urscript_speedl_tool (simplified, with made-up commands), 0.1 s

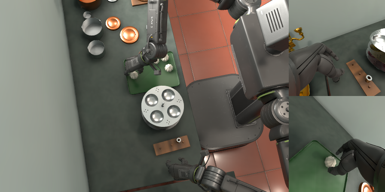R -48 1363 494, 0 100 0, -98 0 -19, 27, tips 13 12 105, 13 67 105, 5 37 62, -8 34 55, -18 33 50. L 115 1271 108, -9 88 46, 98 0 20, 17, tips 13 -19 105, 13 -60 105, 5 -37 62, -8 -34 55, -18 -33 50. Base. Camera 1402, 0 96 27, 100 0 0

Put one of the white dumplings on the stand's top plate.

right: speedl(in_tool([-0.004, -0.002, 0.013, 0.00, 0.00, 0.00]), a=5)
right: rq_move(169)
right: set_thumb([0.000, 0.000, 0.000])
right: set_index([0.000, 0.000, 0.000])
right: set_middle([0.000, 0.000, 0.000])
right: set_ring([0.000, 0.000, 0.000])
right: set_little([0.000, 0.000, 0.000])
left: speedl(in_tool([0.000, 0.000, 0.000, 0.00, 0.00, 0.00]), a=5)
left: rq_move(200)
left: set_thumb([0.000, 0.000, 0.000])
left: set_index([0.000, 0.000, 0.000])
left: set_middle([0.000, 0.000, 0.000])
left: set_ring([0.000, 0.000, 0.000])
left: set_little([0.000, 0.000, 0.000])
set_base([0.000, 0.000, 0.00])
